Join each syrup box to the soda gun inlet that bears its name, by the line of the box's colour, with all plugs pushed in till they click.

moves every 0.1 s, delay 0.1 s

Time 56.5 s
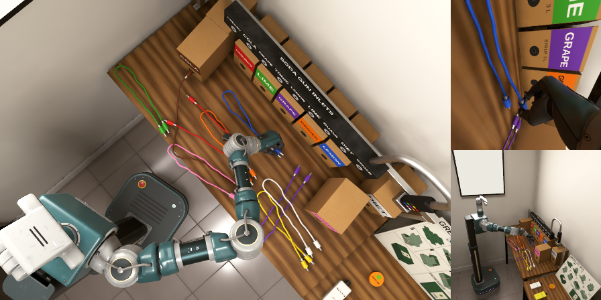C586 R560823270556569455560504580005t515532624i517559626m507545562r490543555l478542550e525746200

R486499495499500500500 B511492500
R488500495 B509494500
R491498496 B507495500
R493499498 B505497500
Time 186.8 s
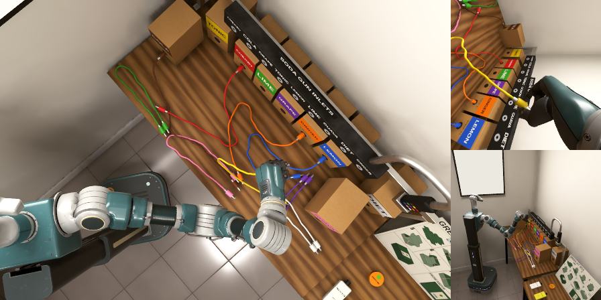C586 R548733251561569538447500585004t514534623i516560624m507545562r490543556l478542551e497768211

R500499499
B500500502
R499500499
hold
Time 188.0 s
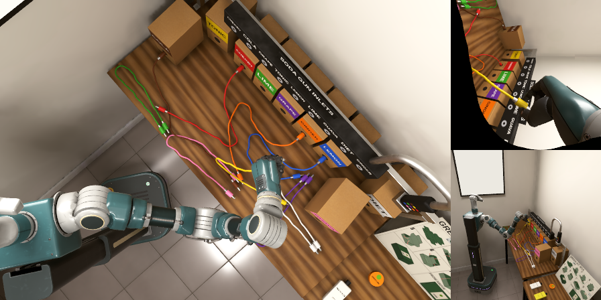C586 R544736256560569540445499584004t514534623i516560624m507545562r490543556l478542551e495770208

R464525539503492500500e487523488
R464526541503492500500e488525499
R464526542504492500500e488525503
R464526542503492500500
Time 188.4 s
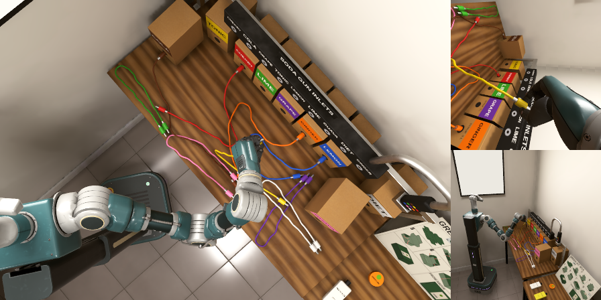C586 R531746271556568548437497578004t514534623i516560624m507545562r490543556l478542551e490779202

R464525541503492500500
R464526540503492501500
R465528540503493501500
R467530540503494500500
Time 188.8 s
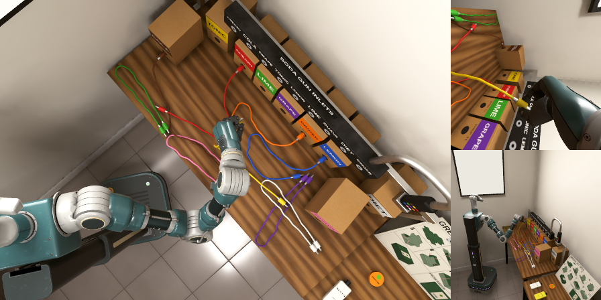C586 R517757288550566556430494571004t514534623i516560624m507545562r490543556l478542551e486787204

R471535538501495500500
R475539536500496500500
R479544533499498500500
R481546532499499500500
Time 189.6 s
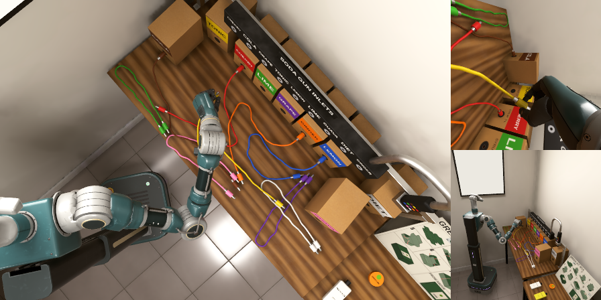C586 R500791316547567558425496566004t514534623i516560624m507545562r490543556l478542551e478798206

R484548530498500500500
R484548530498500499500
R485548529497500499500
R485549528
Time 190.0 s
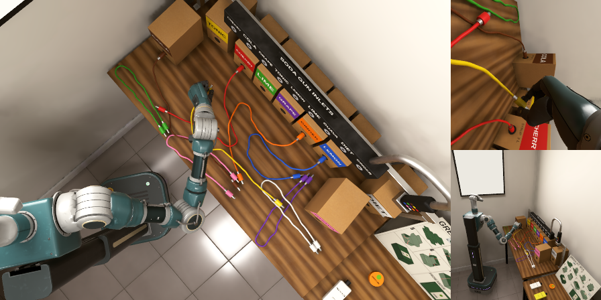C586 R494813329548569555425499566004t519533623i516559624m507545562r490543556l478542551e475803213

R485549525499500500500t502530486i506472486e487514518
R486547521499500500500e485515516
R489537514e488511512
R492526508e492507507
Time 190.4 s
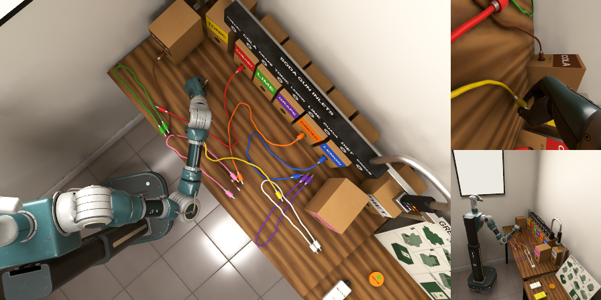C586 R489830338548570554425500566004t518533623i516560624m507545562r490543556l478542551e471807218

R496513503t502532485i506469484e495504503
hold
hold
hold
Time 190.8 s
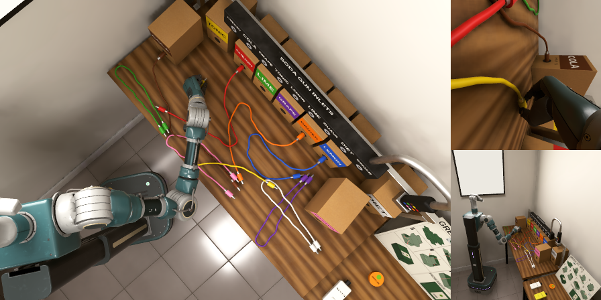C586 R488834339548569554425500566003t514534623i516560624m507545562r490543556l478542551e469809220

hold
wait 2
R500493500500500501500
R501479501501500502500t508532485
R505465505506501507500
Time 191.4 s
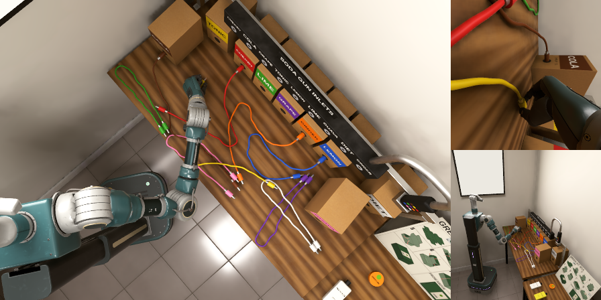C586 R488832339547570554425499566003t514534623i516559624m507545562r490543556l478542551e469808220

R508459510511501512500
R512465518513502514500t505529487i505472486
R515473526514502514500t504522492i503479491m500501500r500501499l500500499
R517483537512502513500t503514496i501486496m500501499
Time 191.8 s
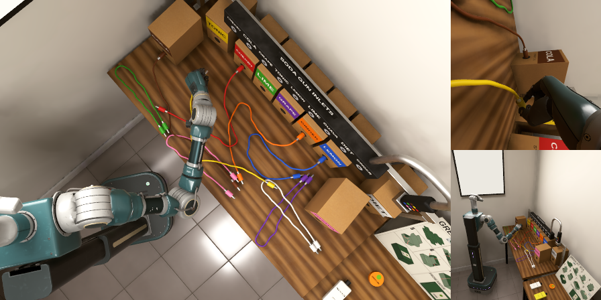C586 R491818345537568563428478566003t515534623i516559624m507545562r490543556l478542551e471807226

R518490543510502510500
R515495538507502507500i502486495m499500500l501500500
R509499526504501504500t504519493i503483493r500500501
R504499512t504523491i504479491m500500501l501500501
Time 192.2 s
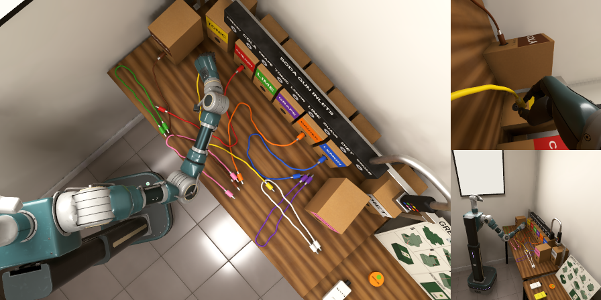C586 R498815361530564570434460564005t516533624i516559625m506545561r490544555l478542550e470806240

R501499503501500500500t503521492i503482492
Rt503515495i502487495
hold
hold
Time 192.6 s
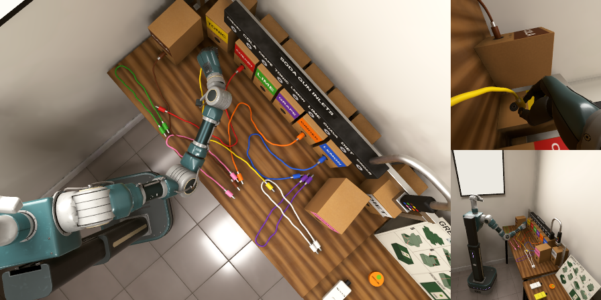C586 R499815363529564571434459564004t516533624i516559625m507545562r490544556l478542551e470806241

hold
hold
hold
R499500500
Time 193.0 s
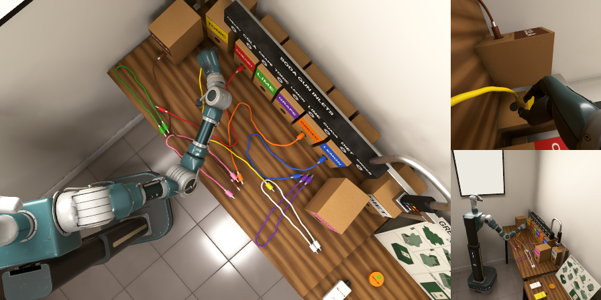C586 R499815363530564571434459564004t516533624i516559625m507545562r490544556l478542551e470806241

R498505506500501500500
R498510512500502500500
R497515518500502500500
R498516519500502500500
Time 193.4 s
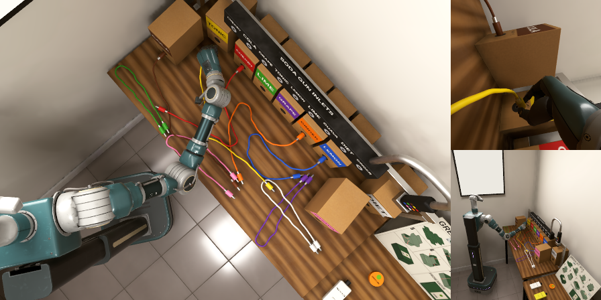C586 R499818367531564571435459565004t516533624i516559625m507545562r490544556l478542551e469806244

R498513518
R500508515500501500500t502516495
R502504511
R503501507
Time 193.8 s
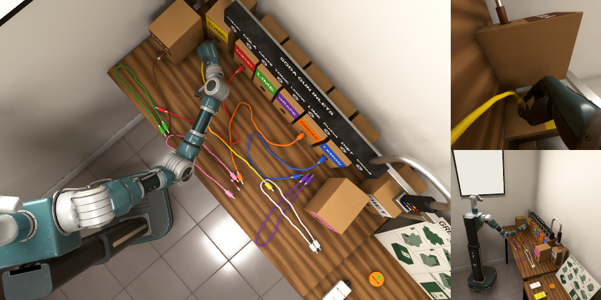C586 R499824374531564570436459566005t516533624i516559625m507545562r490544556l478542551e466805252

R503496503
R503494500500501500500t501518494i502486495
R502495500t501522492i503483493
Rt502525490i504479491
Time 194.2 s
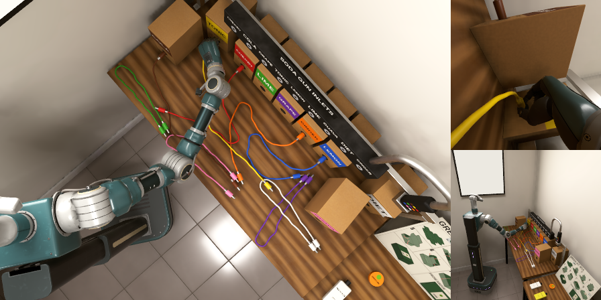C586 R500823375532564570437460566004t517533624i516559624m507545562r490544556l478542551e466804254

R502497500t502528488i505476489
R503498501t502531486i505473487
R504498503t503534484i506471485
R504498504
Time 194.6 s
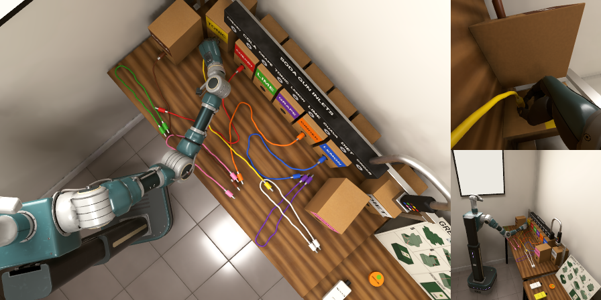C586 R500823376532565570437459566003t517533624i516558624m507545562r490544556l478542551e466804255

R503499505
R502499504i506471485
hold
R503499503
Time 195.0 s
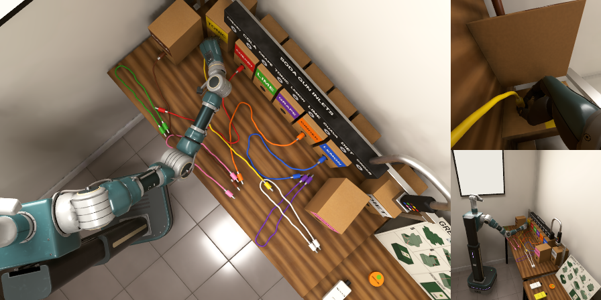C586 R501823376532565570437460566003t517533624i516558624m507545562r490544556l478542551e466803256

R503499502
Rt502534483
R503499501
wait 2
R499499501t500526489i504477490
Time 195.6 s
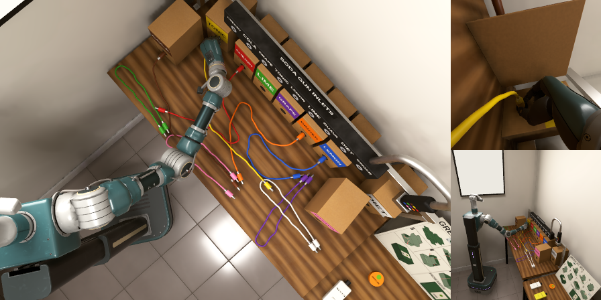C586 R501823376531565570437460566003t517534624i516558624m507545562r490544556l478542551e466803256

R497499499t500509497i502492497
R496500498t500499500i499500500
R495500496i499501500
R488502489t501499500i499502500
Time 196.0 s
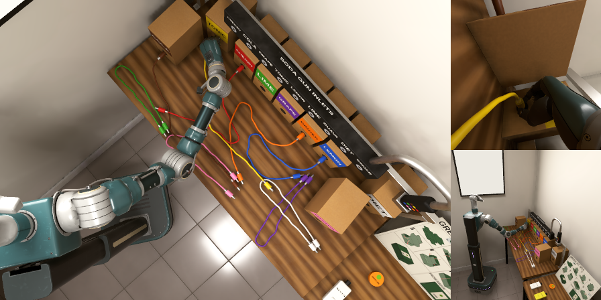C586 R501823376532564570437459566006t516531624i516559625m507546562r490544556l478542551e466803255

R483503482t501499500i500502500
R485502485t502498499i500503499
Ri500502500
R498499498t500498500m500500502r500499502l500499501
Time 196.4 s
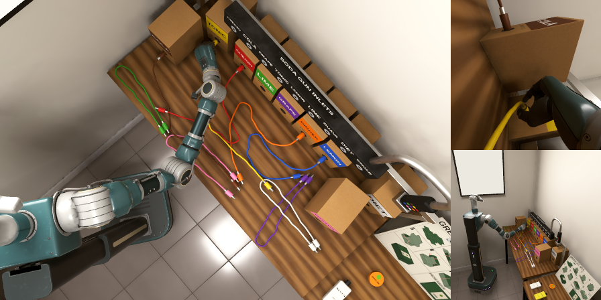C586 R496824371532564570437459566010t518529623i516562624m507546562r490544556l478542551e465807249

Rt498499501i499502501m500498507r500498506l501498505
Ri500502501m500498508r500499504l500499503
Ri499502500m500499504r500498505l501498505
Rt499500500m500500502r500500503l500499504
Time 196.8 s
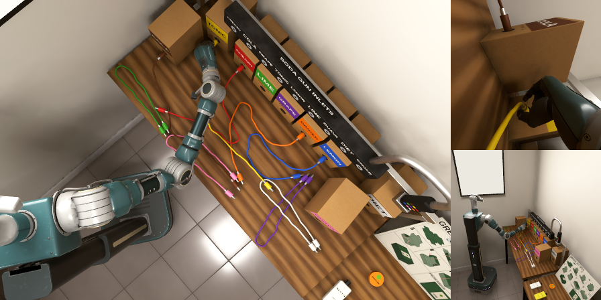C586 R496824371532564570437459566012t516527624i516565625m507543569r490542561l478540555e465807248

Rm499500502r500500502
Ri500501500r500500502
Rm500500502l501500501
Rm500500502l501500501
Rm500500502r500499501
Rt500503500i500499500m500500502r500499501
R501499498t500505500i500497500
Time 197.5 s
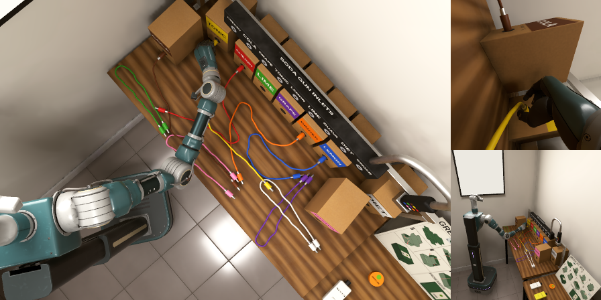C586 R496824371532564570437459566012t515528624i515567625m506543573r490541565l479539559e465807248

R502498497r500500501
Rt499504500i500496500
Rt499504500i500496500
R499499499t499504500i500496500
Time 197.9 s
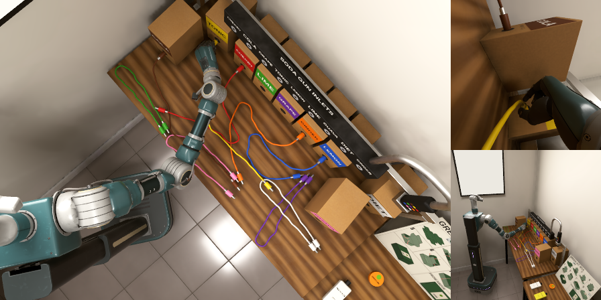C586 R497824371532564570437459566004t515534624i515562625m506543574r490540566l479539559e465807248

Rt500504500i500496500
R499498501t500499500i500496500
R499498502t502511496i502490497m500500499r500500499l500500499
R502497504t503522491i504481492m500500497r500500497l500500497
